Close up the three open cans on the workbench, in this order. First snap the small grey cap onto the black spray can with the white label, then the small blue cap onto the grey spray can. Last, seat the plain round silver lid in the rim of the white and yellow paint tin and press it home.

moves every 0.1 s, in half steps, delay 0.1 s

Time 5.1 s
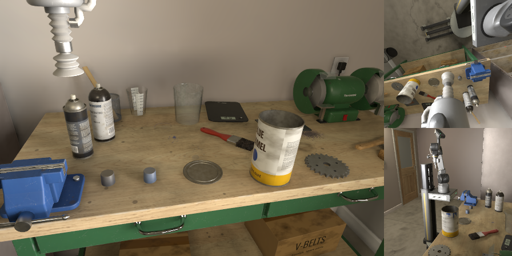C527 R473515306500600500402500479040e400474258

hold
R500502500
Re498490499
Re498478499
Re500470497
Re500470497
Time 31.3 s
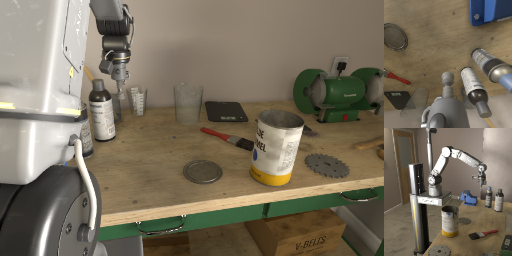C527 R458563415500600500403500478040e466477336

R591538484
R592542482
R590544481
R589544483
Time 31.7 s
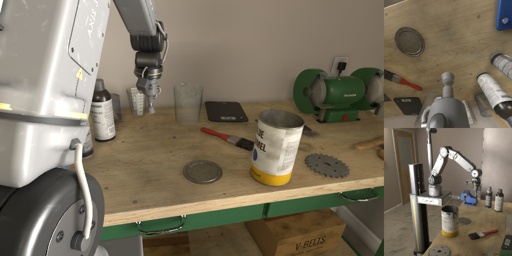C527 R478572411500600500403500478040e473478337

R588548484
R585552485
R581556484
R578558485
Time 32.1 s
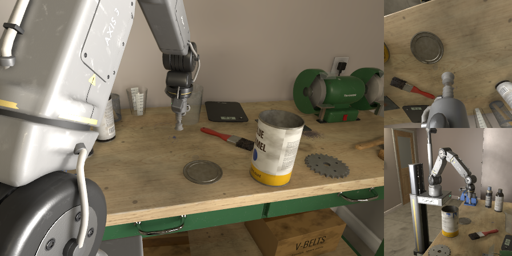C527 R498583408500600500403500478040e481482341

R565558488
R549554491
R529544494
R514530498
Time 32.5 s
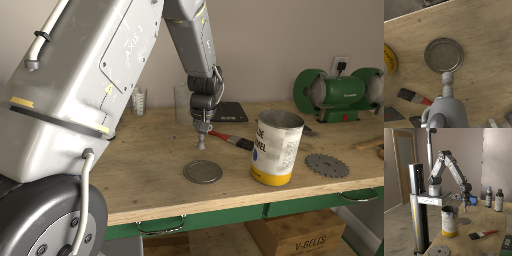C527 R511596405500600500403500478040e488488345

R503514500
R500504500
hold
hold
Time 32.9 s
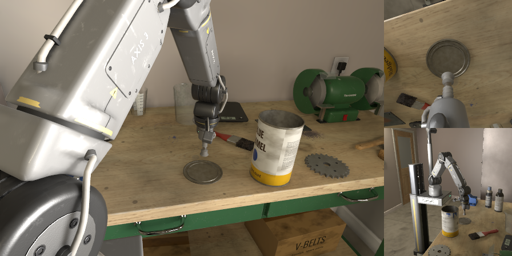C527 R512599405500600500403500478040e489489346

R498506499
R500516497
R500532497
R500544497
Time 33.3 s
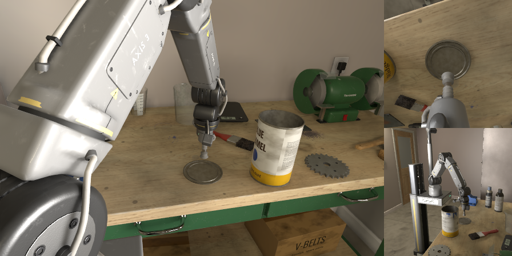C527 R512602405500600500403500478040e489491347

R500550497
R498548499
R500536500
R500522500
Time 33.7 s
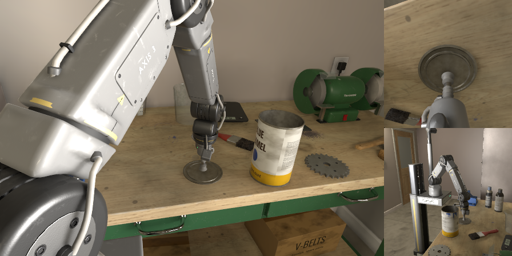C527 R511612404500600500403500478040e491497351

R500510500
R500504500
R500504500500500500460
hold
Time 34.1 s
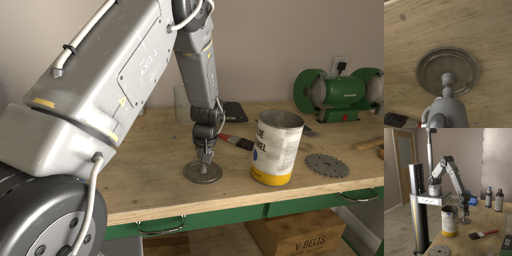C527 R511614404500600500403500478040e491497352

hold
hold
hold
hold
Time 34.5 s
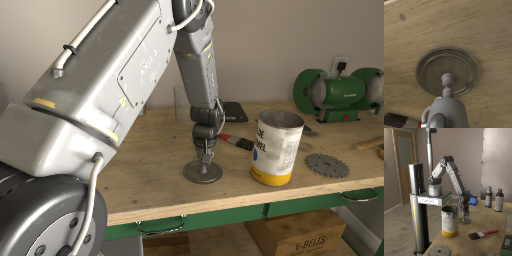C527 R511614404500600500403500478000e491497352

hold
hold
R500488500
R502472501
R503446500
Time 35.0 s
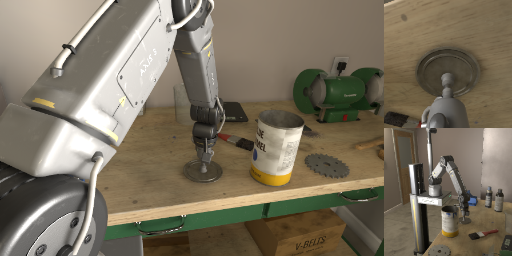C527 R511611405500600500403500478000e491496350

R506422499
R508406499
R513398499
R520394500
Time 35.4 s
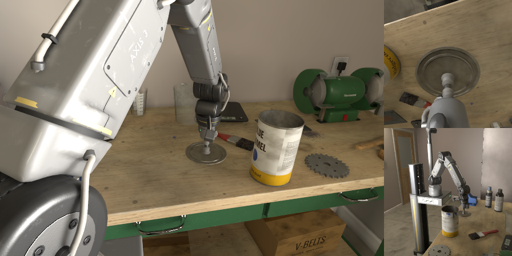C527 R513591404500600500403500478000e488486342

R527394500
R534398500
R542402500
R554408500
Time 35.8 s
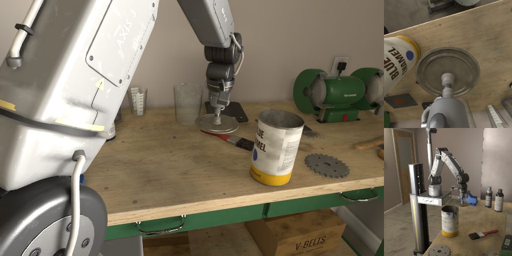C527 R521568404500600500403500478000e487479334

R564414500
R576426498
R586438498
R597456499
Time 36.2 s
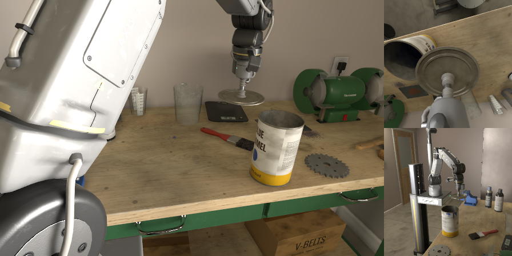C527 R537551404500600500403500477000e491481333

R602474499
R594500499
R578520497
R548526498
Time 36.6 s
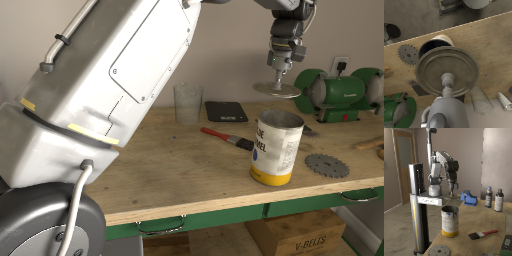C527 R558550404499600500403499477000e502490337

R523526499
R507516500
hold
hold
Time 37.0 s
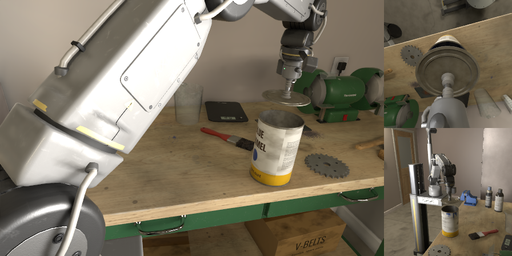C527 R561553404500600500403500478000e504492338

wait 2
R500504500
R500512500
R502524501
R502532501
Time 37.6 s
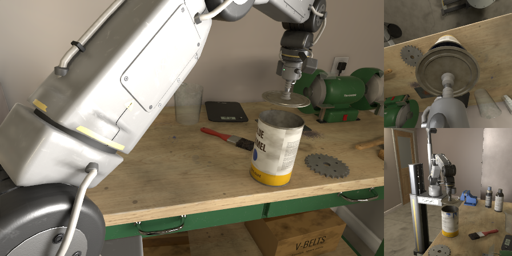C527 R561555404500600500403500478000e504493338

R500540500e510506500
R499544502
R499540502
R499530502
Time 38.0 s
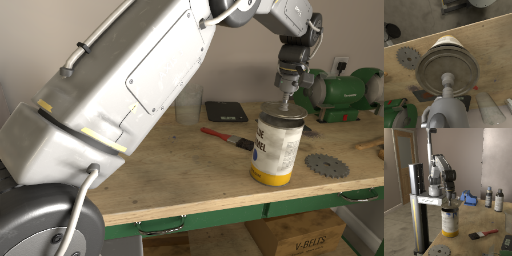C527 R561564404500600500403500478000e506494339

R500522500
R501520498
R500524500
R500534500
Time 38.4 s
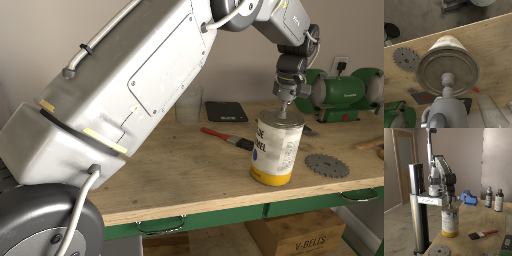C527 R561567404500600501403500478000e507495339

R500542500
R500546500
R500550500
R500550500
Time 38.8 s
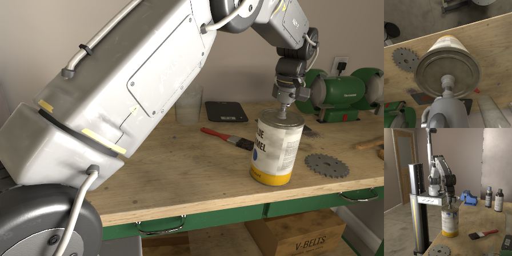C527 R561569404501600501403501478000e507496340

hold
R504504505500500500500
hold
hold
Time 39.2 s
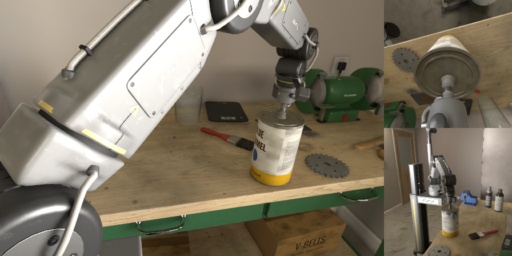C527 R561569404501600501403501478000e507496340

hold
hold
R500504500
R500502500
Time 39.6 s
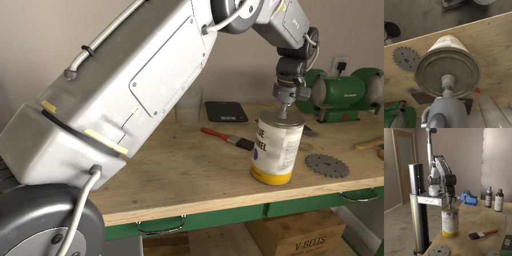C527 R561569405501600501403501478000e507496340

hold
R500498500499500502500
R500496500496500502500
R500494500
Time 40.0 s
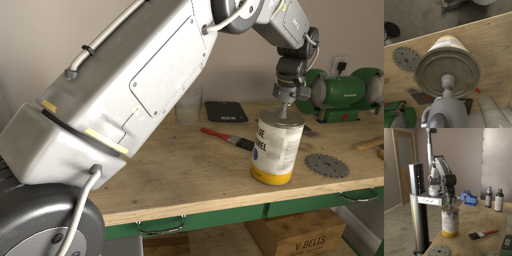C527 R561569405500600500403500478000e507496340

hold
hold
R500500500
R500506500500500500530
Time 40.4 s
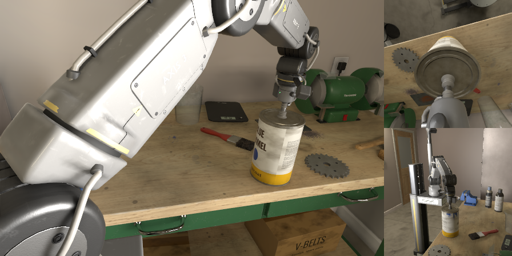C527 R561569405500600500403500478000e507496340

hold
hold
hold
hold
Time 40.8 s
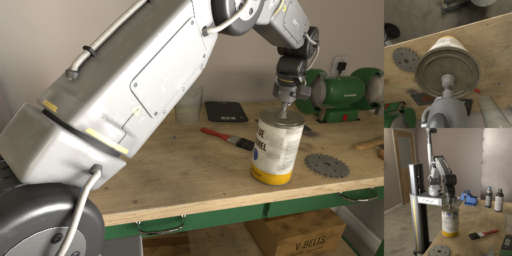C527 R561569405500600500403500478040e507496340

hold
hold
hold
R500496500
R500480500
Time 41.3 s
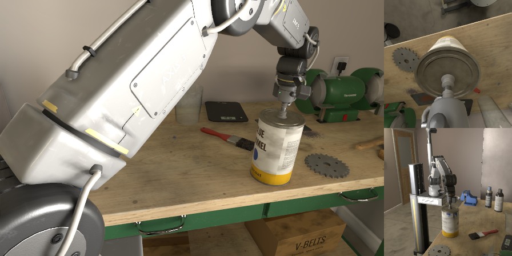C527 R561568405500600500403500478040e507496340

R500458500
R499438494
R494420481
R490414466
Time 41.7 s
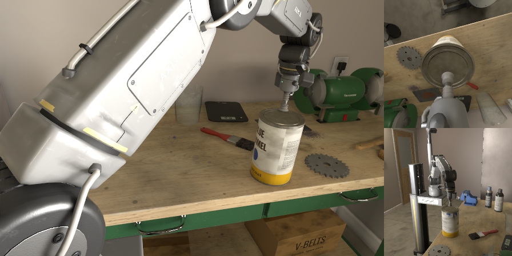C527 R561557404500600500403500478040e505492337

R487428456
R487444453
R490464463
R494480478
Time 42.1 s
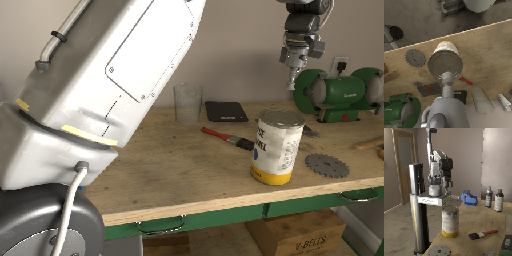C527 R559542394500600500403500478040e500483329

R497490490
hold
hold
hold
